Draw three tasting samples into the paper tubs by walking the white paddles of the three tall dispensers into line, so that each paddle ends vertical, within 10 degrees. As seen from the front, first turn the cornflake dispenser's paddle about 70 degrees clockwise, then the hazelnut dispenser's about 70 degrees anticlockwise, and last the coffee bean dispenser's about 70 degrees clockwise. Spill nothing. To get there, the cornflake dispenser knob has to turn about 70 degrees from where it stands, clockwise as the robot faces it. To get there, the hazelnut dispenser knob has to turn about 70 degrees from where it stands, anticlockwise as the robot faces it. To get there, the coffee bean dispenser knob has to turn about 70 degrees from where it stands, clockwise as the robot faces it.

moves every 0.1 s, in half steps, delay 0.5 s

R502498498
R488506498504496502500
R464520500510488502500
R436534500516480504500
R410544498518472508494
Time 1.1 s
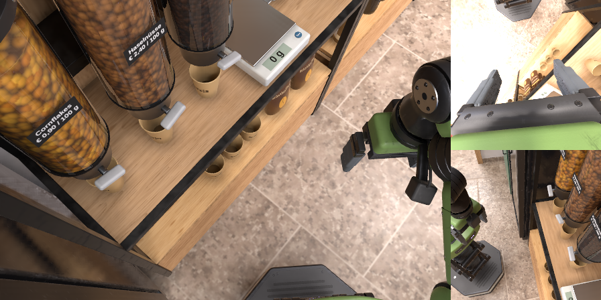C569 R559648303500600500400500494094e571619246

R398550496520466512500
R394550494522464514488
R394550492522464514500
R394548490520462514483
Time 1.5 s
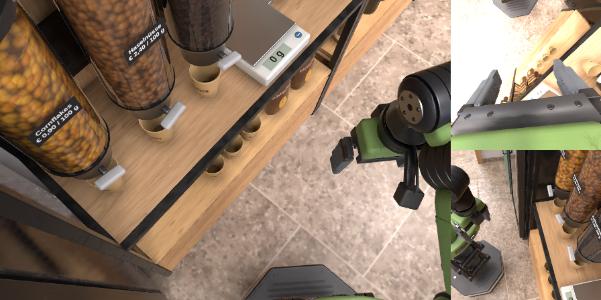C569 R554651303499600504401500488094e571618244

R396548490522462514500
R398548492524462514493
R402544492526460514500
R406542494528460512494
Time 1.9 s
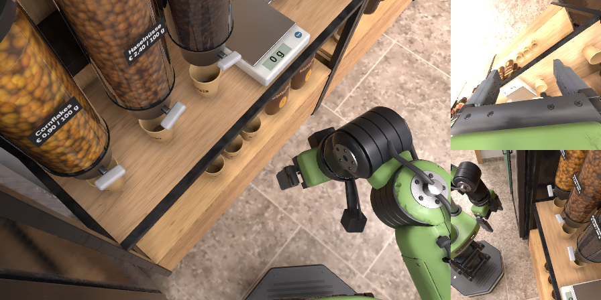C569 R532662302488598517407495464086e569617236

R408542496532460510500
R412540498534462510494
R418536500536462508500
R422532502540464506494
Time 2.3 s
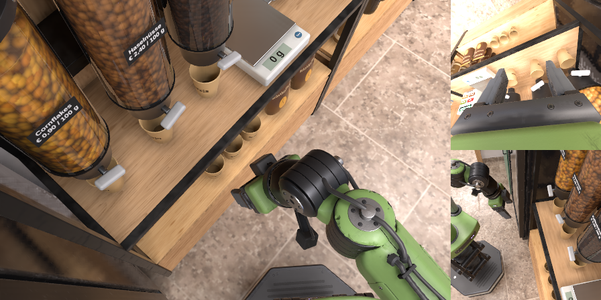C569 R509674301473592527421495438069e567617234

R426530502542466506500
R430528502544468504494
R434524504544468504500
R438520504546470504500
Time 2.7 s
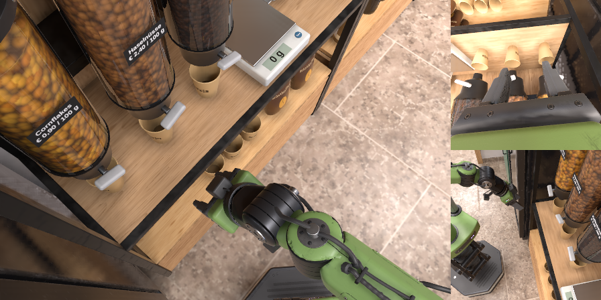C569 R489683300457583537443507418057e563617237

R442516502548472504500
R444512500548474504500
R448510502548476504500
R452508502550478504500
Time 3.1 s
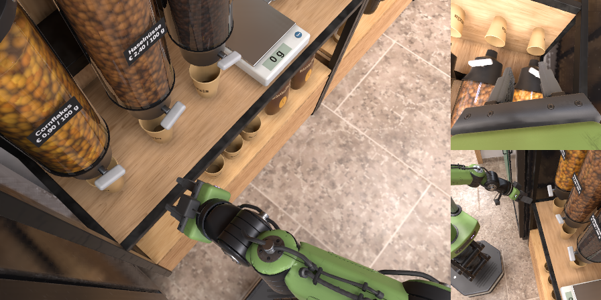C569 R473690301444568547464532412045e557620243

R456506502552482504500
R460502504552484506500
R466500504548486506500
R476498506542490506500
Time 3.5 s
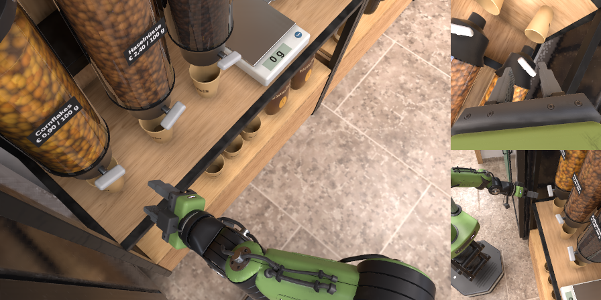C569 R460694301432549555480560422045e548624250

R486496506532494504500
R492496506522498504500
R498496504514500502500
hold
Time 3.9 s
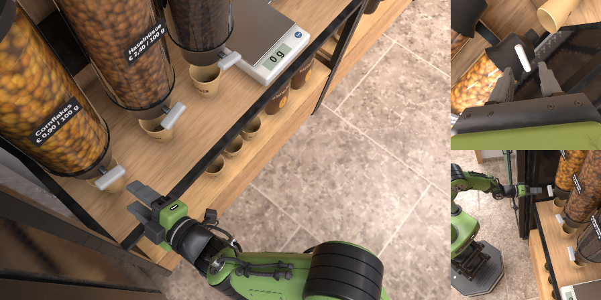C569 R450696302423525558487584448045e537632256

hold
hold
R502498498
hold
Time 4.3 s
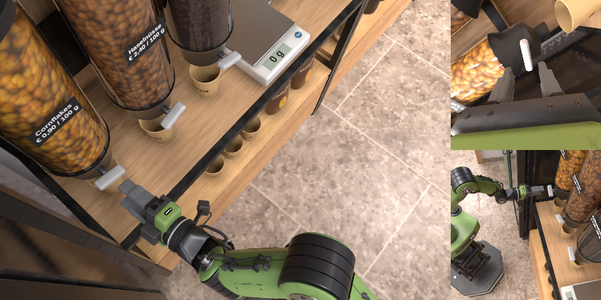C569 R446696304420510559487593466045e530638260

R502496498
R504494498
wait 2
R500498498
R492502510500498502500
R482508522
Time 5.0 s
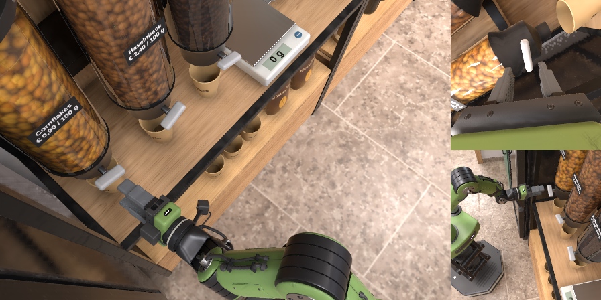C569 R446696304420509559487594468045e529639260

R472510532
R464508536
R464504530500500502500
R472502522500500502489
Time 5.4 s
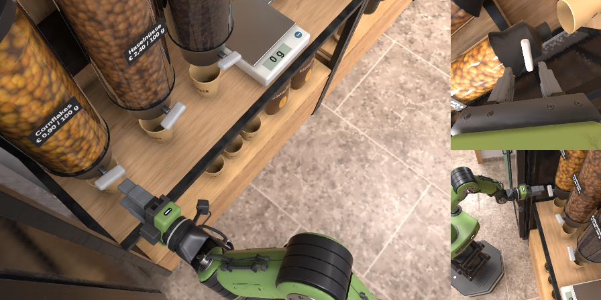C569 R446696304420509559487594467045e529638260

R480500514
R488496508
R496498504
hold
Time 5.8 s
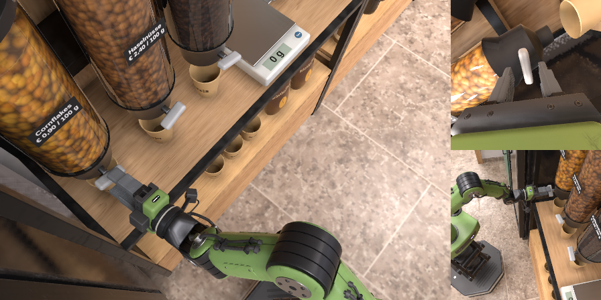C569 R439698312420509559486593467045e527643264

hold
R504494498500500500466
hold
hold
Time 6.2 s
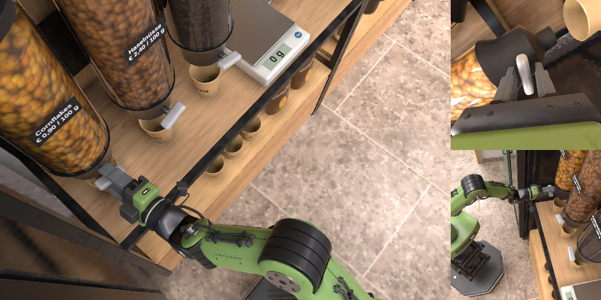C569 R434699315419508559485593467034e525647266

R502494498
R502494498496498500500
R502494498486500506500
R502494498474500516500
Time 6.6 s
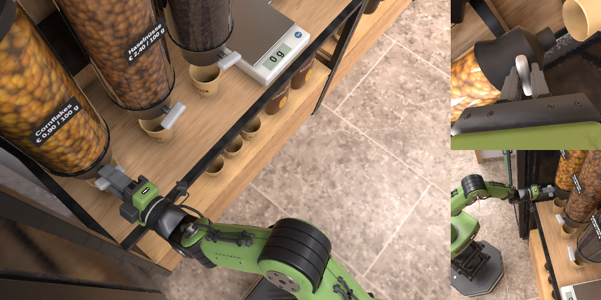C569 R434699315419508559486593467022e525647266

R502494498458502526500
R502494498444504534500
R502496498436504540500
R504496498434504542500
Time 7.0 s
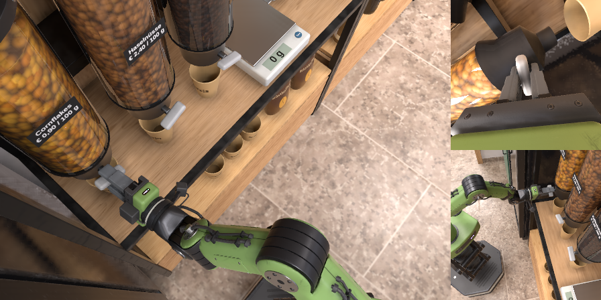C569 R434699315420507559483593467021e524648266

R504496498434502540500
R504498498436500538500
R502498498444500532500
R502498498454500526500
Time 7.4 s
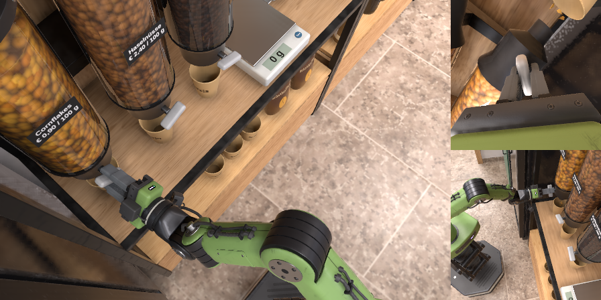C569 R434699315420505559462572442021e526649270

R502498498466498518500
R502498498478498510524
R502498498488496504500
hold
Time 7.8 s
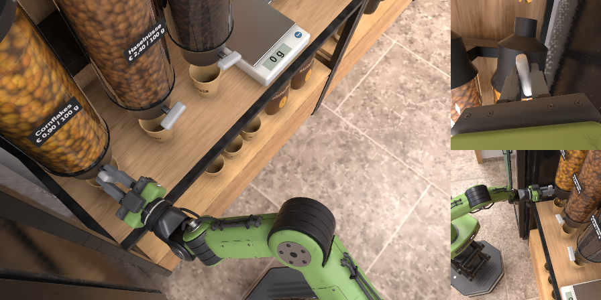C569 R434699315420505560443525422021e529652275

hold
hold
hold
hold
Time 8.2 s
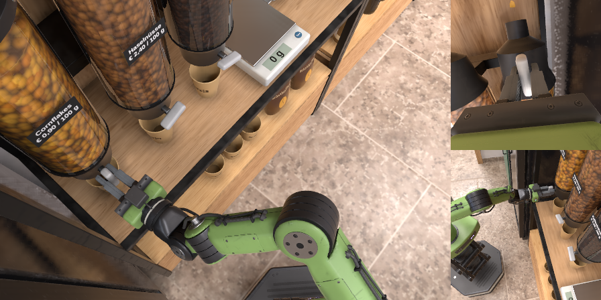C569 R434699315420507560440500420021e531653278

hold
hold
hold
hold
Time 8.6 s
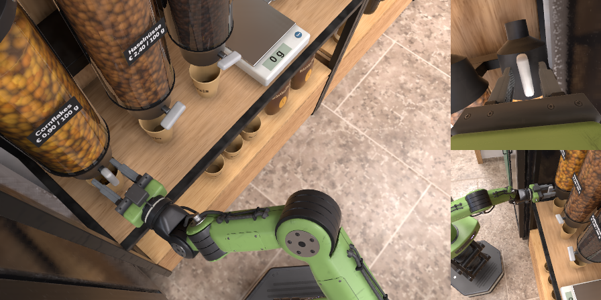C569 R434699315420508559441499419045e532653278

hold
R502496496
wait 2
R504496496
hold
R504496496
R516496488494502506500
R530494480486502514500
R544492476480502520500e528496516
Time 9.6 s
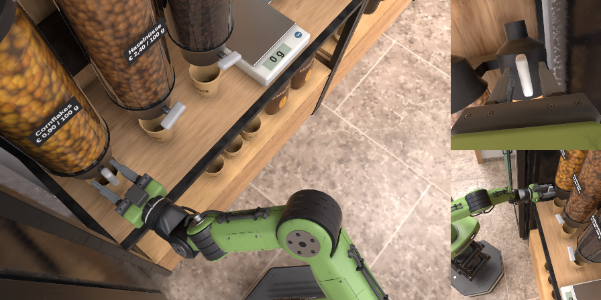C569 R434699315419508558441500419045e532653278

R554492480476504522500
R560494494474504524500
R562496506474504526500
R566498522472504526500
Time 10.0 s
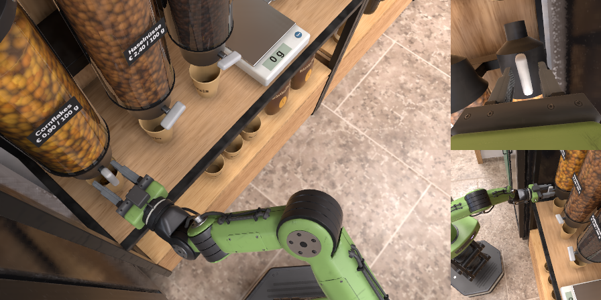C569 R435699314419508559441497419045e533652278

R566498536472504524500
R566498548474504524500
R564498556476504524500
R558496564476504526500
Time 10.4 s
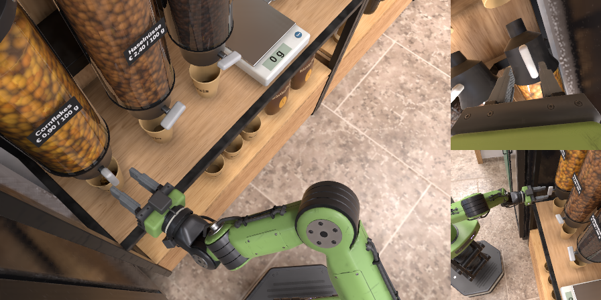C569 R446698311420506559441474423045e540650282

R550496568476504526500
R540498568476502526500
R530498566474502526500
R514498562474504524500
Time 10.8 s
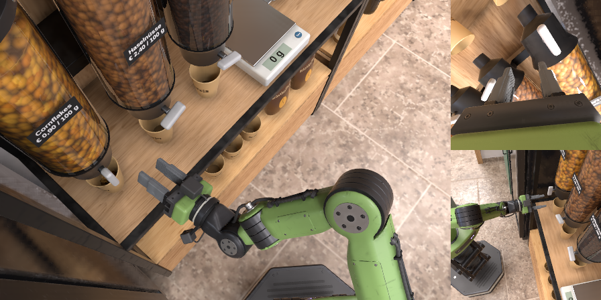C569 R460698318421504561446449433045e552650287

R500496556474504524500
R488498546476504522500
R482498538480504520500
R480496526484502516500
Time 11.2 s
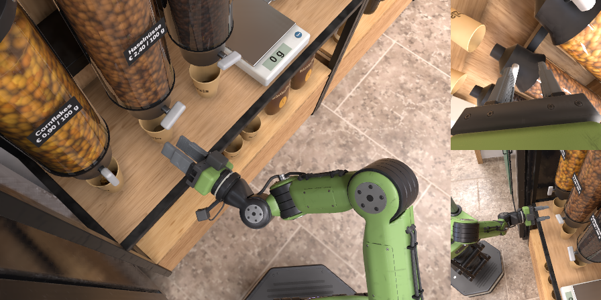C569 R470698333422501563456428447045e564656293

R484496518488502512500
R488496510492502508500
R492498504494500504500
hold
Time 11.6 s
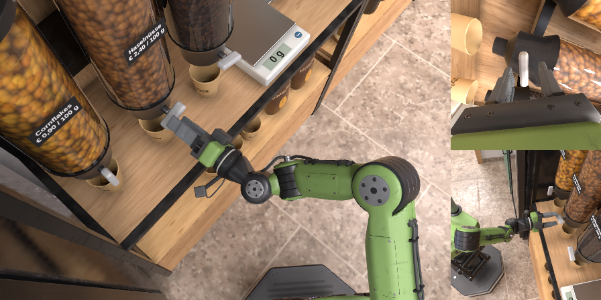C569 R470699346424500565469412464045e566661296

hold
hold
R504498502502500500485
R504500504502500500460
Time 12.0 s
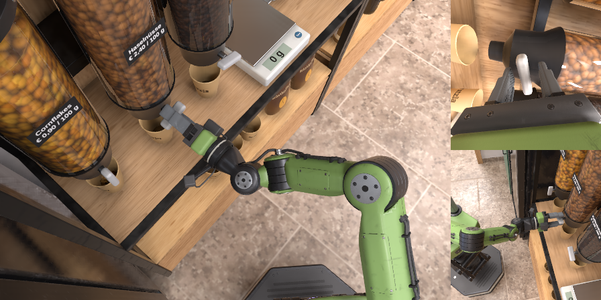C569 R466699351425500566477407473045e563665298

R504498502500500500460
R502496498500500500462
hold
hold
hold
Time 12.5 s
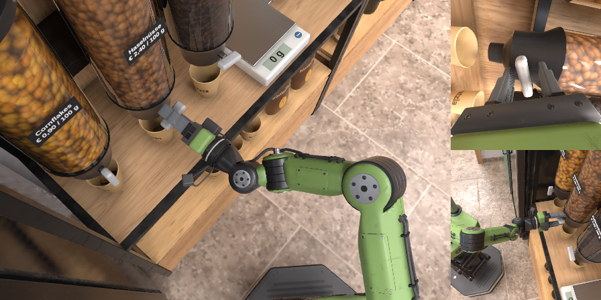C569 R466699351425500566477406474045e563665298

R504498498502500498500
R504498498512500490500
R504498498524500478500
R504498496538500466500
R504500498548502458500e482484490
R504500498554502452500
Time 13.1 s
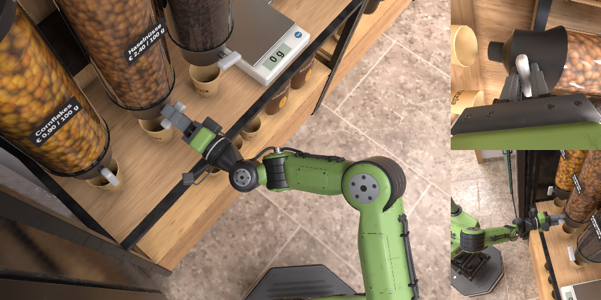C569 R466699352425500566477406474021e563665298

R504500498556502448500
R504500498558502448500
R504502498556502450500
R504502498548502458500
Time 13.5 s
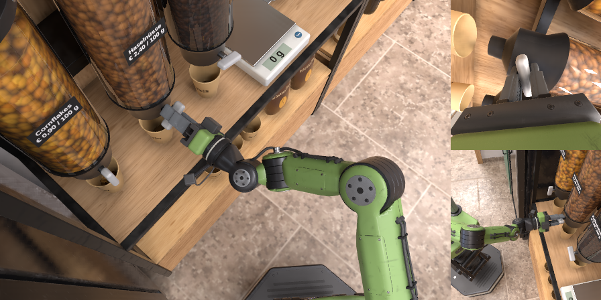C569 R466699352425500566464416459021e561663297

R504502500540502466500
R506502500528502476500
R506502500518502484525
hold
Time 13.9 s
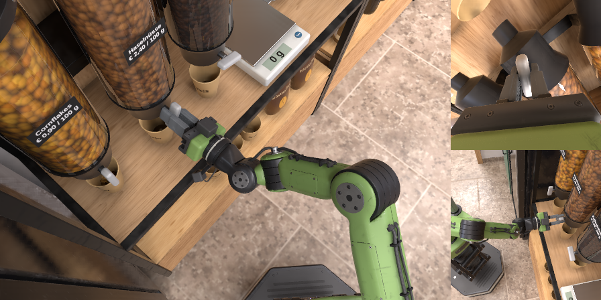C569 R466698352425500566441458432021e556658293

hold
hold
hold
hold
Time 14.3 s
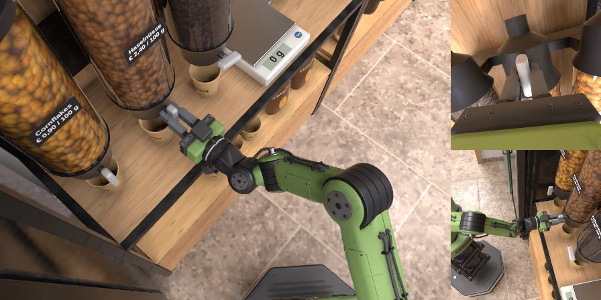C569 R466698351425500566434495425021e552655291

hold
hold
hold
hold
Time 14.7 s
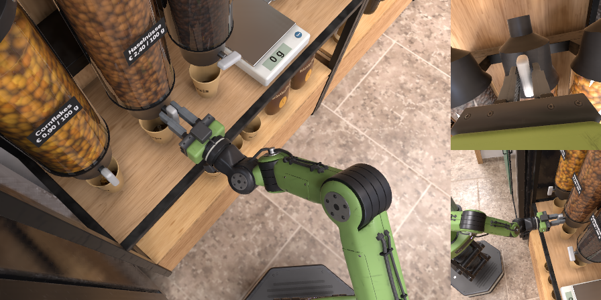C569 R466699352425500566434500425032e552655290

R516496488508500494500
R530496476516500486500
R544496472520500482500
R552496476524500478500
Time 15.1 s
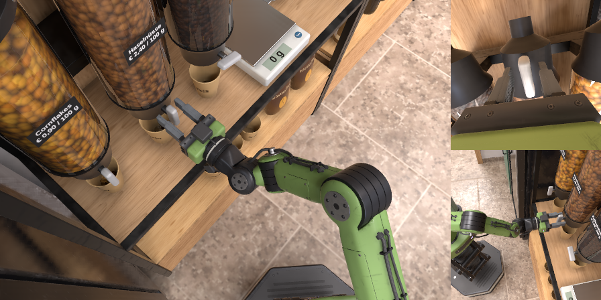C569 R466699352425500566434500425046e552655290

R558498490528500476500
R562498506528500476500
R566498524528500476500
R566496536528498476500
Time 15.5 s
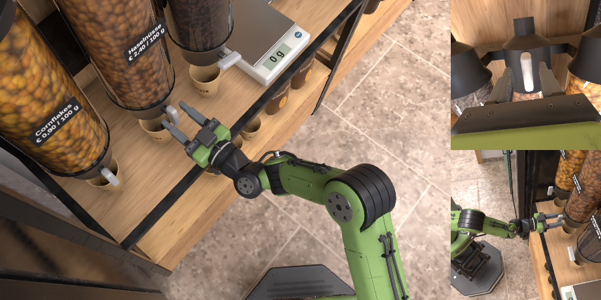C569 R470699349425500566434510426046e552653289

R566498548528498476500
R564498556526500478500
R558496562526500478500
R552496566526500478500
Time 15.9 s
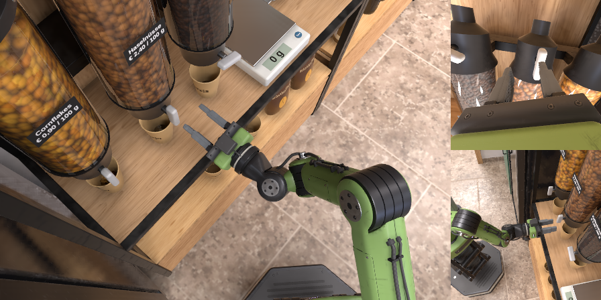C569 R482699348425500567438536430046e557650289

R542496566528500476500
R530498564528500476500
R516496562528502476500
R502496558526502476500
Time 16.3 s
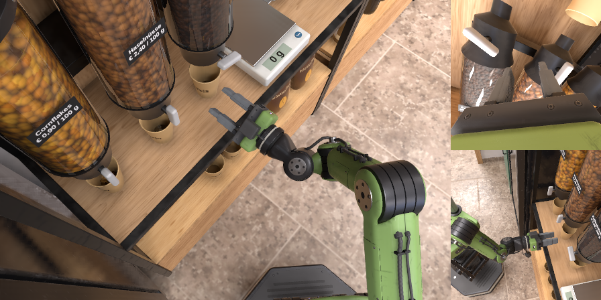C569 R496699360425500566447560440046e564653292

R488496546524500480500
R480498536520500482500
R478496526516502486500
R482494518514502490500
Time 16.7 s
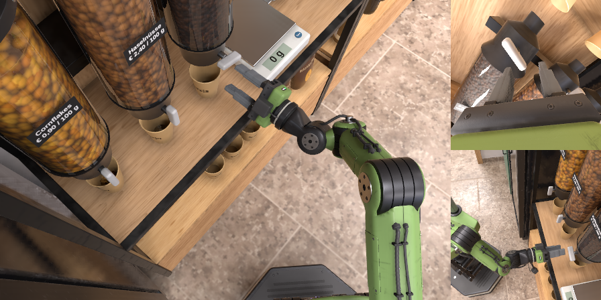C569 R503699375425500566460579454046e568659295

R486496510508502494500
R492498506504500496500
R498498502502500498500
R502498498
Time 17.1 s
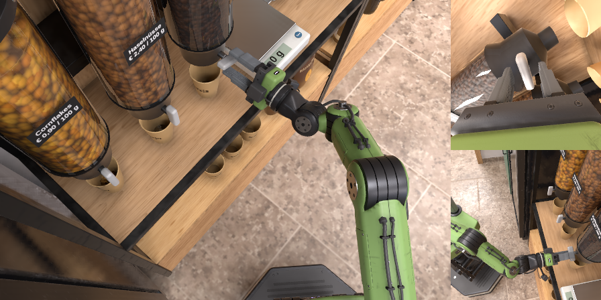C569 R500699385424500565473591469046e565666299

hold
hold
R504496492502502500485
R506496490502504500460
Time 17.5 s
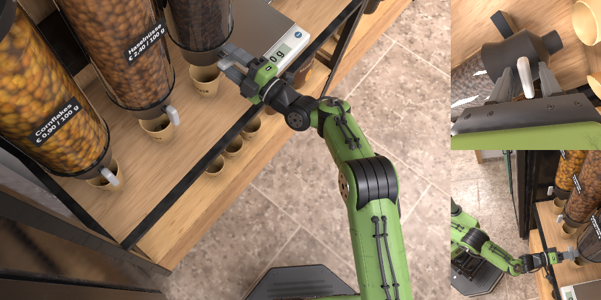C569 R497699387425500566478594474046e562669299

R504496492502502500460
R502496494500500500463
hold
R504498498498500502500
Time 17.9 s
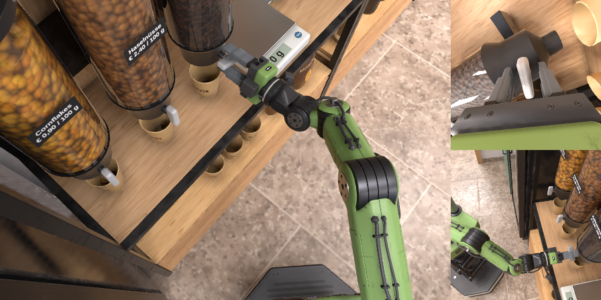C569 R497699387425500566478594474046e562669299

R502498498490500510500
R502498498478500520500
R502498498462500534500
R502498498452500544500
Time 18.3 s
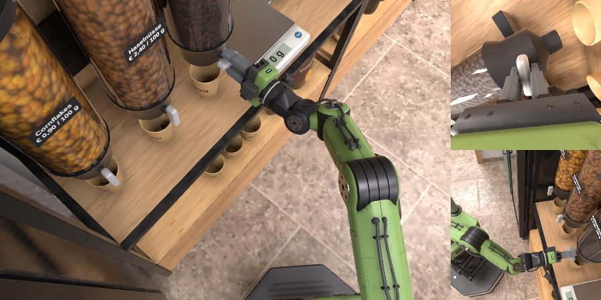C569 R498699386426500567477594476021e562667299

R502498498446500550500
R502498498444500552500
R502498498444498552500
R502498496446498552500
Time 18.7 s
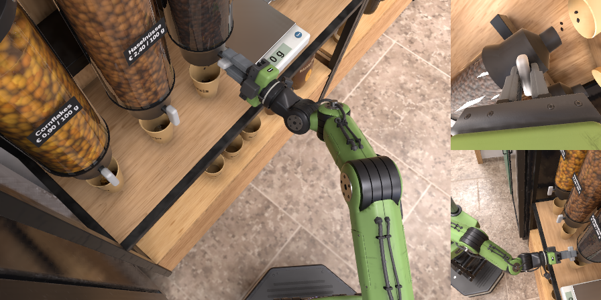C569 R498699386426500567468588465021e562667299

R502498496454500546500
R502498496464500536500
R502498496476500526500
R502498496486498516525
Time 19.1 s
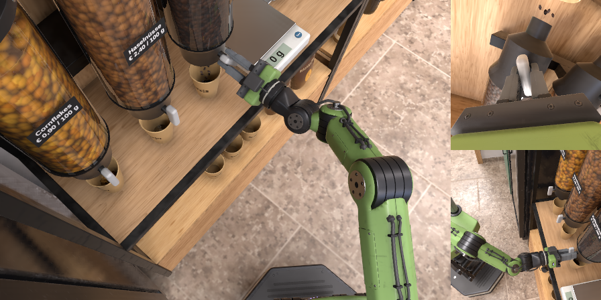C569 R498699386426500567442549436021e567668299

R502498496494498510500
hold
hold
hold
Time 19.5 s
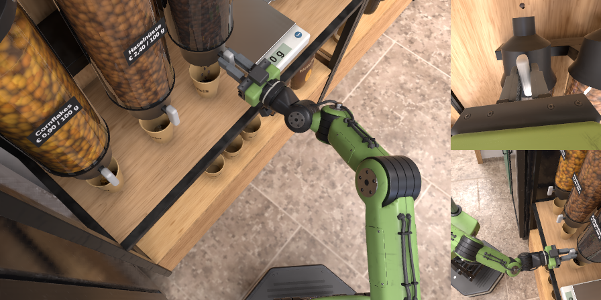C569 R498699386426501567433507426021e571669300

hold
hold
R502496498
hold
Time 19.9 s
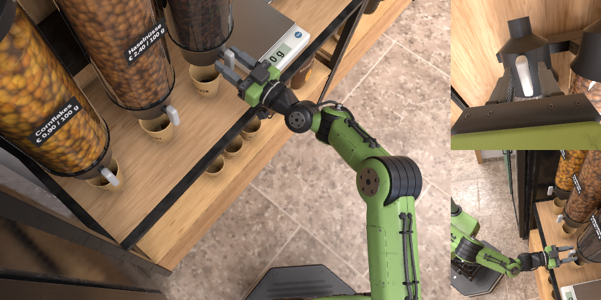C569 R498699386426500567433500426046e572670300

hold
R516496484
R532496470500500500540
R548496458500502500540
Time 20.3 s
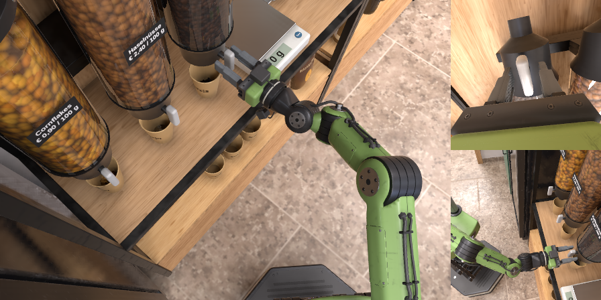C569 R498699386426499567433500426046e572670301

R556496450500500500540e546468484
R558498446500500500540e550472482
R558498446500500500529
R552498452
R544496460
R534496470
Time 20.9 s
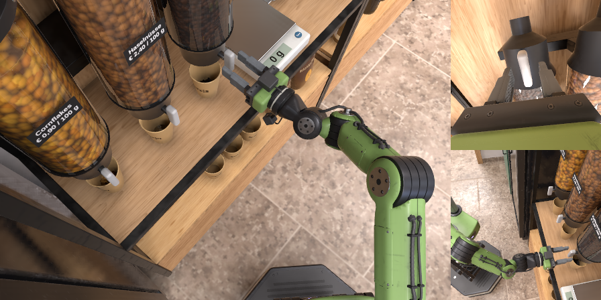C569 R504699381426500567433500426051e576665299

R522496478
R510496488
R504498496
R502498498
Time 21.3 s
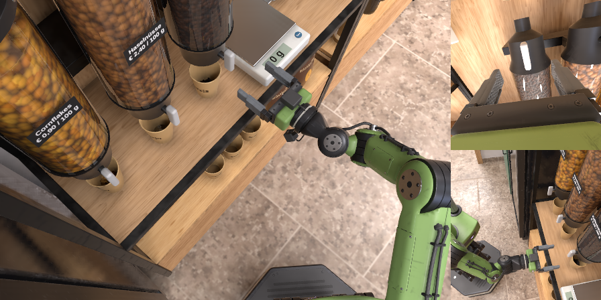C569 R515699370426500568432500426094e586659295

hold
hold
hold
hold
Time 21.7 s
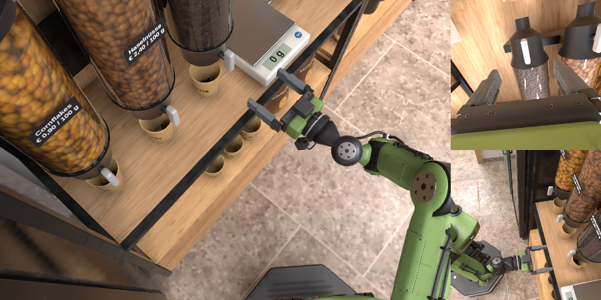C569 R520699366426500567433500426094e590657293

hold
hold
hold
hold
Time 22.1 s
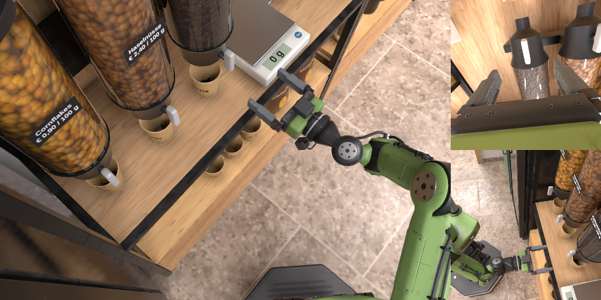C569 R521699366426500567433500426094e590658293

hold
hold
hold
hold
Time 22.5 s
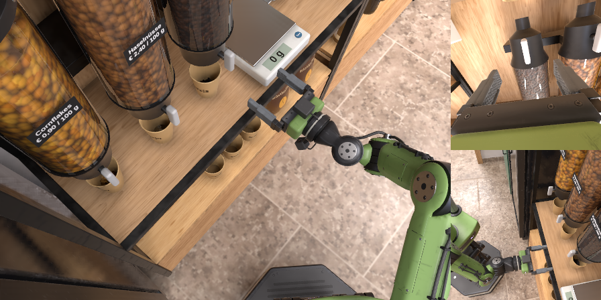C569 R521699366426500567433500426094e590658293

done
